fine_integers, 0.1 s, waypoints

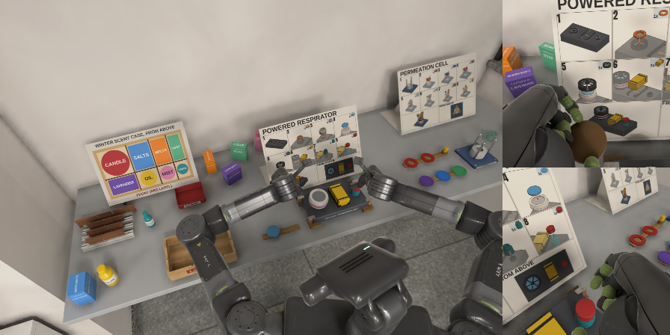R 599 -103 153, 33 44 -84, 79 -61 0, 32, tips 15 14 109, 15 79 110, 6 44 74, -10 40 66, -21 39 60. L 576 129 155, 33 -42 -85, -77 -64 1, 29, tips 16 -17 107, 16 -77 108, 6 -45 65, -10 -42 59, -22 -41 53. Base. Camera -163 139 1053, 66 13 -74, 10 -99 -8
59881,-10267,15314,-24995,-12361,-7501,3223,1544,1427,10888,1542,7949,11013,633,4351,7396,-993,4014,6615,-2147,3888,5969,57605,12891,15516,25398,-11824,7266,2871,1594,-1731,10714,1648,-7746,10806,637,-4459,6547,-1044,-4164,5855,-2177,-4133,5282,0,0,0

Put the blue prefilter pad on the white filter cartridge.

55806,-2931,15266,-24543,-13018,-7292,3257,1547,1402,10882,1535,7969,11005,634,4336,7405,-1000,4007,6630,-2056,3865,5950,58416,21146,15676,26484,-10188,7413,1346,1628,-2179,10562,1708,-7197,10687,639,-4466,6546,-1064,-4184,5843,-2102,-4044,5347,33,36,0
